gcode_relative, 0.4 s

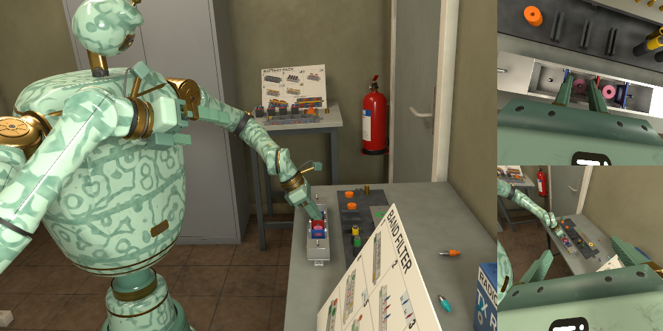R 377 -51 1277, 24 90 -36, 90 -8 42, 110. L 391 394 883, 46 21 -87, 42 -91 1, 29. Camera 879 -628 1469, -54 77 -34, 83 54 -10

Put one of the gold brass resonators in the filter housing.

T1 G91 G1 X0.0 Y-0.1 Z0.0
T2 G91 G1 X6.5 Y31.0 Z31.2 A1.1 B-1.8 C3.5 S28.8
